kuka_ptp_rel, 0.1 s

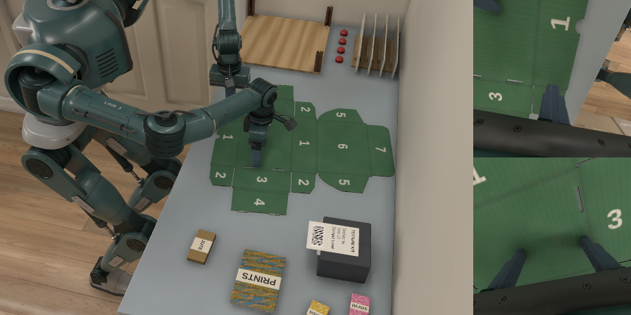R joints 84 14 -96 72 -93 81 58, 527 -44 15, 0 0 -100, 0 -100 0, 90. L joints 111 27 -122 110 -80 64 -14, 413 101 53, 2 0 -100, -100 -1 -2, 0. Torso joints 326. Base. Camera 660 -999 995, -14 68 -72, 98 20 0

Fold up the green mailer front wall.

R: GRIP(90.0)
L: PTP_REL {A1 0.72, A2 -2.84, A3 0.14, A4 2.37, A5 -0.47, A6 -1.10, A7 4.72}
